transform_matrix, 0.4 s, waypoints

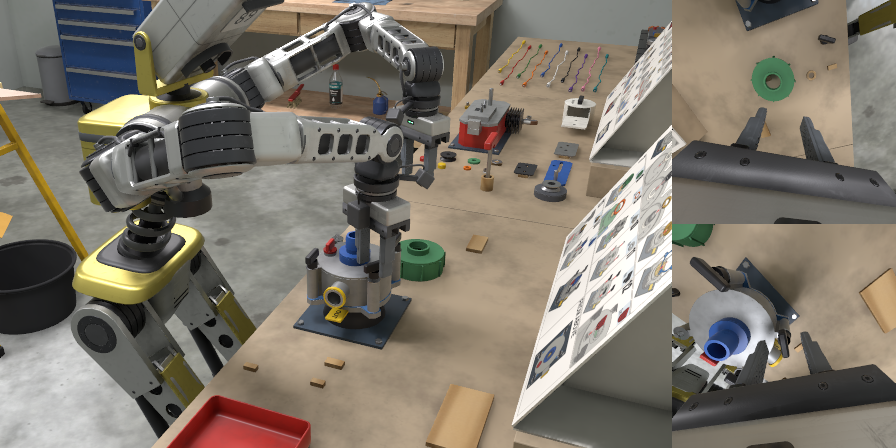R 425 -109 148, 0 0 -100, 81 -59 0, 46. L 437 177 192, 0 0 -100, -81 59 0, 48. Base. Camera 666 -1103 728, -26 85 -45, 96 29 0
right matrix: 0.592 0.806 -0.004 0.425 0.806 -0.592 0.001 -0.109 -0.001 -0.004 -1.000 0.148; gripper: 0.046
left matrix: -0.585 -0.811 -0.001 0.437 -0.811 0.585 -0.001 0.177 0.002 0.000 -1.000 0.192; gripper: 0.048
base: 0.000 0.000 0.000

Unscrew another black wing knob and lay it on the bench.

right matrix: 0.581 0.814 -0.004 0.426 0.814 -0.581 0.001 -0.109 -0.002 -0.004 -1.000 0.148; gripper: 0.000
left matrix: -0.585 -0.811 0.000 0.437 -0.811 0.585 -0.001 0.177 0.001 0.000 -1.000 0.191
